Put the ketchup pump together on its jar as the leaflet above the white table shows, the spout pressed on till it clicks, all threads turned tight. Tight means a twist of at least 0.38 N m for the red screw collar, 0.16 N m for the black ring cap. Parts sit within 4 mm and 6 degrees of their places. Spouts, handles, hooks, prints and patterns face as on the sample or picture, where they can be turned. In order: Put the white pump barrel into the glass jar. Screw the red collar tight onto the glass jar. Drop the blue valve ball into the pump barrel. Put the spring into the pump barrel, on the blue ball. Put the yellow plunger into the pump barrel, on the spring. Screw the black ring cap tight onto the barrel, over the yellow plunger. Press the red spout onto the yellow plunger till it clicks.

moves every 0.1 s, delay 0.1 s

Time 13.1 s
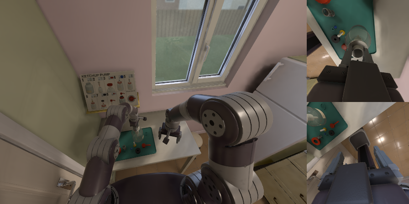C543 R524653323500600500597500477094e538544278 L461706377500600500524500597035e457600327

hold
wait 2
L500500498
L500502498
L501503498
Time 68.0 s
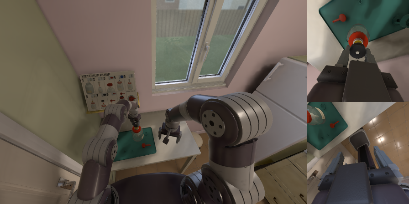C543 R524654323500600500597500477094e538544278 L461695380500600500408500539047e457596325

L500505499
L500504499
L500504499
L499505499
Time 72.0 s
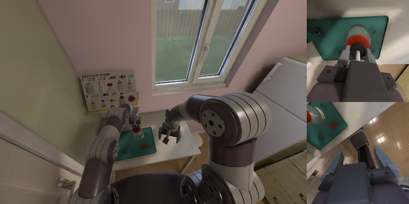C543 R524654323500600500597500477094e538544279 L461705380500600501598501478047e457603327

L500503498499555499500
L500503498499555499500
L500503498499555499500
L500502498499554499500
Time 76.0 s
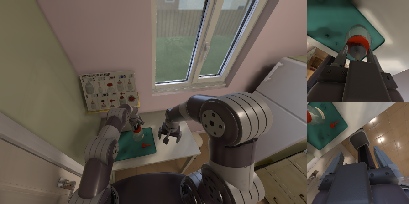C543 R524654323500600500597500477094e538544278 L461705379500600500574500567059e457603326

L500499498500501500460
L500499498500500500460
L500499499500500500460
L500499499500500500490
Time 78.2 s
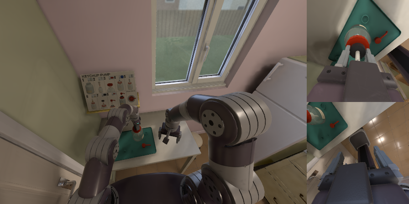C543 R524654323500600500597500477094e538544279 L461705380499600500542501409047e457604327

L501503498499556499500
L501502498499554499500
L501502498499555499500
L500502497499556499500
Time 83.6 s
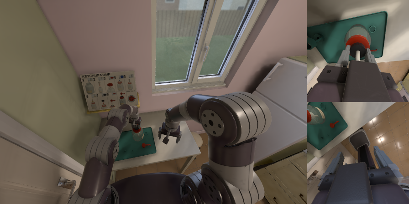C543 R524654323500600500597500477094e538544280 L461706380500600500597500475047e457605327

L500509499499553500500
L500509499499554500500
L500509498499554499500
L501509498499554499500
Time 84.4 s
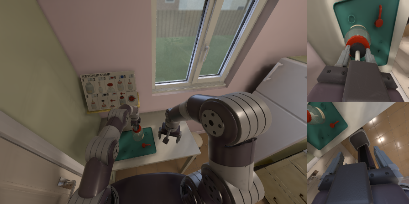C543 R524654323500600500597500477094e538544280 L461706381500600500474500404047e457605327

L500509498500536500500
L500509498499525500500
L500509498499518500500
L500510498499515500500
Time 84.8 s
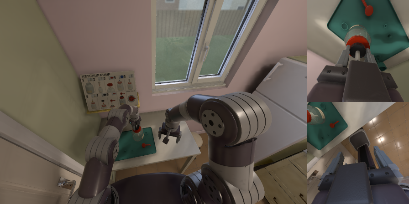C543 R524654323500600500597500477094e538544279 L461706381499600500425500433047e457605327

L500510498499513500500
L500509498499513499500
L500509498499514499500
L500509498499513500500
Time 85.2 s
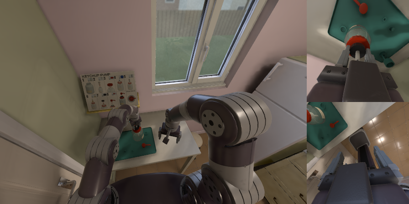C543 R524654323500600500597500477094e538544280 L461706381500600500414500449047e457605327

L500510498500513500500
L500509497500513500500
L500509498499513500500
L500509498499514500500
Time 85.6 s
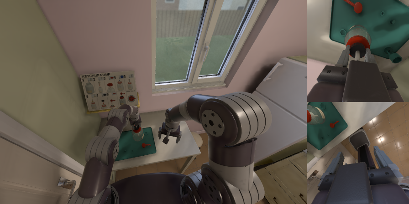C543 R524654323500600500597500477094e538544279 L461706381499600501406500467047e457605327

L500510497499514500500
L500510497499511500500
hold
hold
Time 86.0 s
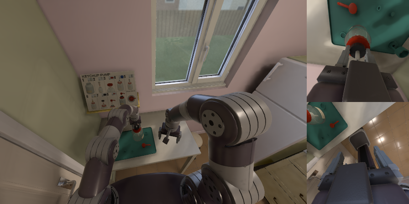C543 R524654323500600500597500477094e538544279 L461706381500600500402500482047e457605327

hold
L500502499
L500504498500501500512
L500505498
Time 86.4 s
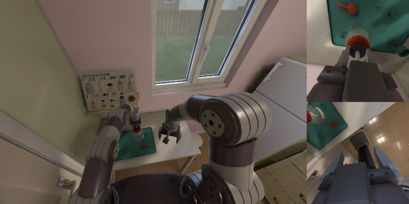C543 R524654323500600500597500477094e538544279 L461706380500600500402500483055e457605326

L500504497
hold
L500498497500498500500
L500499498499487500500
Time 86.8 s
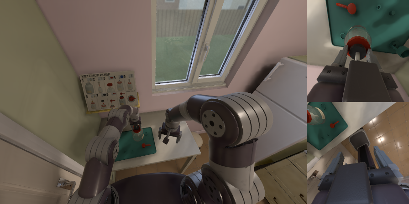C543 R524653323500600500597500477094e538544278 L461707379500600500402500482059e457605326

L500500499500475500500
L499500499500469500500
L500499499500470500500
L500499499500481500500
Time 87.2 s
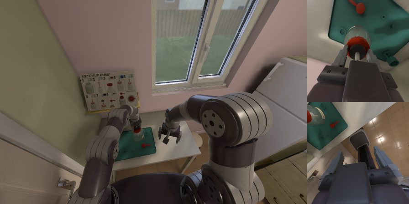C543 R524654323500600500597500477094e538544278 L461707379500600500417500445059e457605326

hold
hold
L500499499500500500460
L500499499500500500460
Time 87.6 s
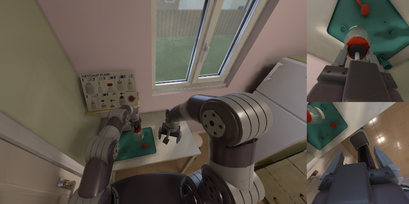C543 R524654323500600500597500477094e538544278 L461707379500600500420500440058e457605326

L500500499500500500460
L500500499500500500490
L500499499500500500490
L500500499500500500490
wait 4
L500501499500503500500
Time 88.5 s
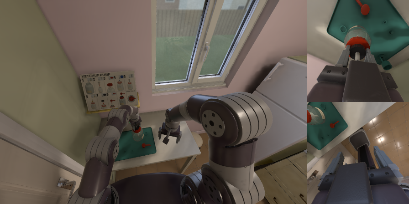C543 R524654323500600500597500477094e538544278 L461707379500600500421500439047e457606326

L500504499500508500500
L500506499500512500500
L500507498500513500500
L499508498500514500500
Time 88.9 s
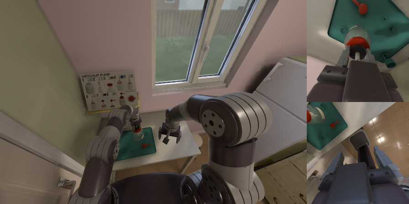C543 R524654323500600500597500477094e538544279 L461707380500600500414500449047e457606327

L500509498500514500500
L500509498500512500500
L500509498500509500500
L499509498500507500500
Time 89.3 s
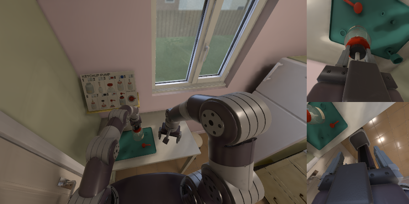C543 R524654323500600500597500477094e538544280 L461707381499600500406500465047e457606328

L500500500500500500500
L500500500
hold
hold
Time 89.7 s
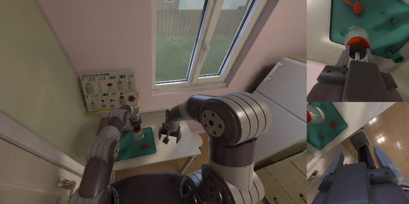C543 R524654323500600500597500477094e538544278 L462707380500600500406499465047e457606326

hold
hold
hold
L499500500500500500514
hold
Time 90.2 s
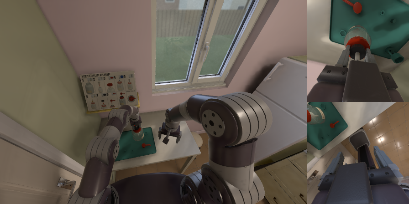C543 R524654323500600500597500477094e538544279 L462707380500600500406500465047e457606327

hold
L500499499
L501497498
L502491496
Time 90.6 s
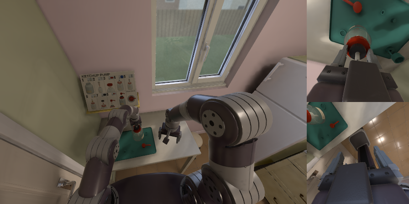C543 R524654323500600500597500477094e538544278 L462707380500600500406500465061e458606326

L503485493500498500500
L510488481500491500500
L517496470500483500500
L520507464500474500500
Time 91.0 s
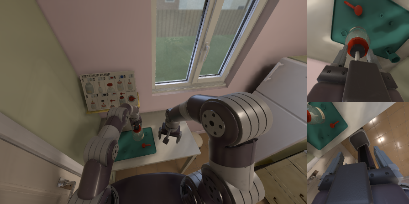C543 R524654323500600500597500477094e538544278 L465703375500600500410500456061e460597323

L519517464500468500500
L518527468499465500500
L515533473499465500495
L511539479500465500500
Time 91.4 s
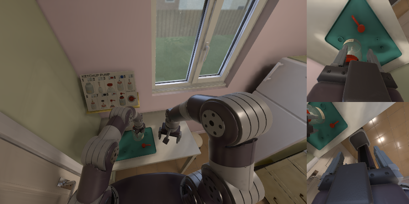C543 R524654323500600500597500477094e538544279 L473712361500600500440500420061e466600322

L507541485500466500500
L504538490500469500500
L503534494501472500500
L501524497501480500500
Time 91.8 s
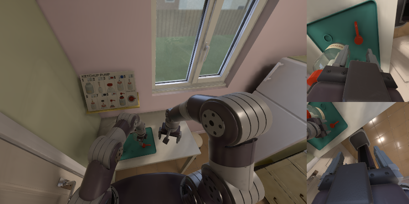C543 R524654323500600500597500477094e538544278 L476729356500600499484499401056e468613322

L500514498501488500500
L500506499501494500500
L500503499500497500500
hold
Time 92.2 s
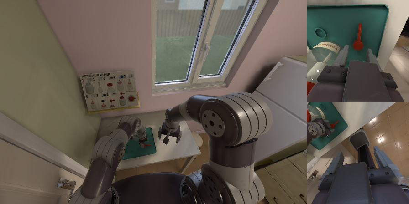C543 R524654323500600500597500477094e538544278 L476735355500600500501500400056e469617323

hold
hold
hold
L501505499
L502511499
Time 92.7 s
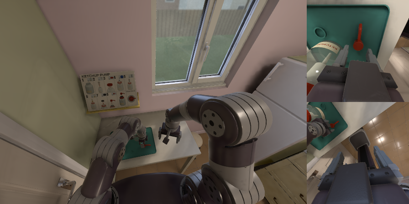C543 R524654323500600500597500477094e538544278 L476736355500600500501500400056e469618323

L501515498
L500516499501500499500
L500513499
L500509499
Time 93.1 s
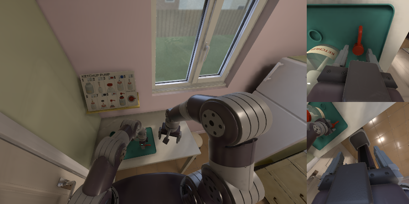C543 R524654323500600500597500477094e538544278 L477743355500600500501500400056e469624323

L500504499500500500500
L500502499500500500460
L500500499500500500460
L500499499500500500465
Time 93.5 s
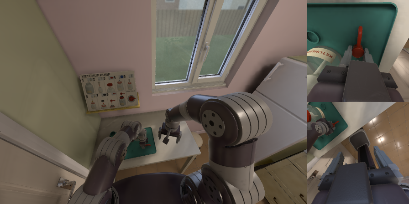C543 R524654323500600500597500477094e538544278 L477744355500600500501500400035e469626323

hold
L499498500
L499490499
L499479499500499500500
L499463501500492500500
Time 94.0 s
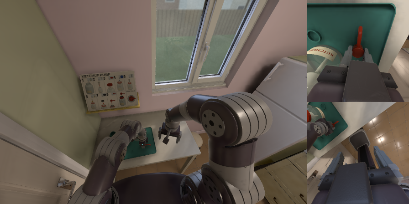C543 R524654323500600500597500477094e538544278 L477740355500600500502500400034e469622323

L498451502500483500500
L497445504500475500500
L496444506499469501500
L493444510499466501500
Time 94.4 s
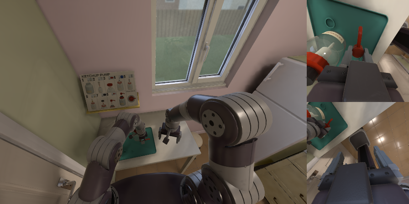C543 R524654323500600500597500477094e538544278 L475718357500600501535501406034e467602321

L491446514499465500500
L488447519499465500500
L486450523499465500500
L483454528500465500500
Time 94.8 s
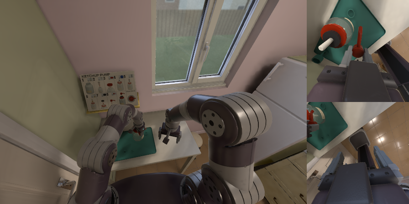C543 R524654323500600500597500477094e538544278 L471696365500600500577500436034e463588318

L480461532500466501500
L481473531500471501500
L483485527500476500500
L489498517500483500500
